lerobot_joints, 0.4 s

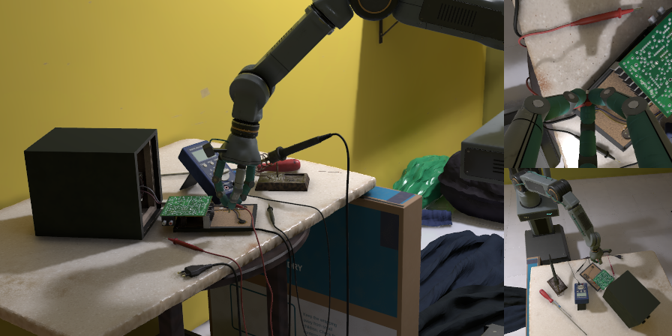R joints -33 67 67 2 39 59, 619 393 82, 12 22 -97, 70 -71 -7, 5, tips 0 -11 146, 9 4 146, -10 5 147. Torso joints 497. Camera -391 1762 760, 54 -77 -33, -83 -56 -4
{"j1.pos": -32.6, "j2.pos": 66.8, "j3.pos": 67.2, "j4.pos": 2.1, "j5.pos": 39.2, "j6.pos": 58.9, "grip.pos": 4, "thumb_x.pos": 0.0, "thumb_y.pos": -11.0, "thumb_z.pos": 146.2, "index_x.pos": 8.6, "index_y.pos": 4.3, "index_z.pos": 146.4, "middle_x.pos": -10.0, "middle_y.pos": 5.4, "middle_z.pos": 146.9, "t1.pos": 497.1}

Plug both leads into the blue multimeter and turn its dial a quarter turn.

{"j1.pos": -30.0, "j2.pos": 59.6, "j3.pos": 87.1, "j4.pos": 34.8, "j5.pos": 7.4, "j6.pos": 49.6, "grip.pos": 0, "thumb_x.pos": 0.0, "thumb_y.pos": -2.4, "thumb_z.pos": 142.2, "index_x.pos": -2.5, "index_y.pos": -0.4, "index_z.pos": 140.4, "middle_x.pos": 1.3, "middle_y.pos": -2.2, "middle_z.pos": 139.9, "t1.pos": 497.1}
